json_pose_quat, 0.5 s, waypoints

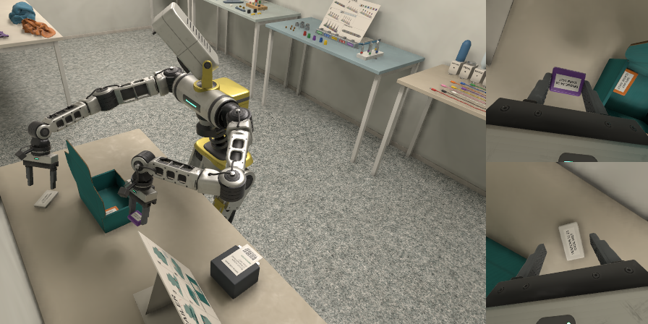R 664 -195 88, 26 23 -94, 66 -75 0, 80. L 469 208 124, 22 4 -97, 16 -99 -1, 55. Base. Camera 829 1091 1030, -55 -59 -58, -76 64 7
{"right": {"position": [0.664, -0.195, 0.088], "rotation": [0.062, -0.922, -0.345, -0.163], "gripper": 0.080}, "left": {"position": [0.469, 0.208, 0.124], "rotation": [0.013, -0.990, -0.078, -0.113], "gripper": 0.055}, "base": [0.000, 0.000, 0.000]}

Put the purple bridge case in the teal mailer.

{"left": {"position": [0.430, 0.008, 0.118], "rotation": [0.002, -0.996, -0.002, -0.091], "gripper": 0.052}}
